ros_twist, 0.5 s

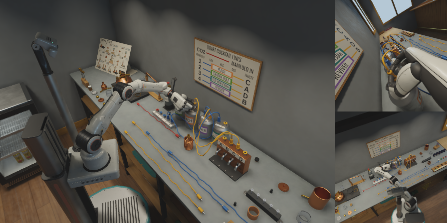R 803 301 1016, 88 -8 -47, -10 -100 -2, 3, tips 22 49 154, 26 83 157, 9 65 88, -14 62 79, -32 60 72. Base. Camera 358 -1015 2029, 13 78 -61, 98 -21 -6

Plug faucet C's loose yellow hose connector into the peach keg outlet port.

twist: {linear: {x: 0.001, y: -0.001, z: -0.006}, angular: {x: 0.00, y: 0.00, z: 0.00}}
gripper: {position: 0.000}
thumb: {thumb_x: 0.000, thumb_y: 0.000, thumb_z: 0.000}
index: {index_x: 0.000, index_y: 0.000, index_z: 0.000}
middle: {middle_x: 0.000, middle_y: -0.002, middle_z: 0.002}
ring: {ring_x: 0.000, ring_y: 0.000, ring_z: 0.000}
little: {little_x: 0.000, little_y: 0.000, little_z: 0.000}
cmd_vel: {linear: {x: 0.000, y: 0.000}, angular: {z: 0.000}}
